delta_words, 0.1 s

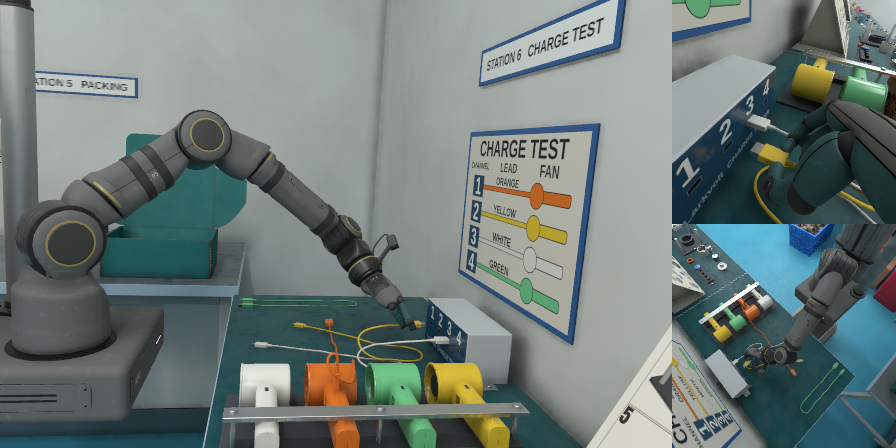R 152 305 890, 58 81 7, 12 0 -99, 5, tips 15 26 90, 15 50 92, 5 38 52. Base. Camera 356, 1 14 99, 100 -5 0

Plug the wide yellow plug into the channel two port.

R right 13 down 10 away 2 tipaway 0 close 5t501510496i502490495m500500500
